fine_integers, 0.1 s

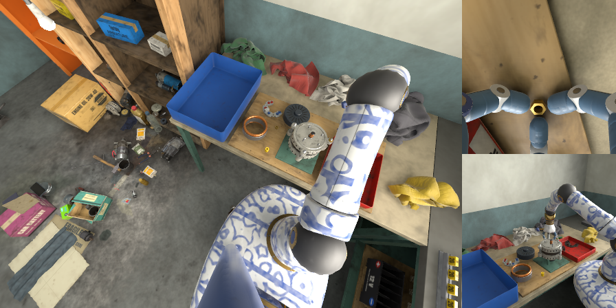R 605 -86 15, 0 1 -100, 64 -76 0, 19, tips 0 -18 132, 15 9 132, -15 9 132. Base. Camera -8 179 711, 35 19 -92, 48 -88 0
60457,-8566,1483,-29465,-10753,-19,1933,0,-1805,13250,1520,901,13211,-1502,852,13216,0,0,0

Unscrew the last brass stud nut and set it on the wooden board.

60396,-8539,2013,-29511,-10625,-18,2041,0,-1804,13210,1624,959,13208,-1610,901,13222,-7,-21,0
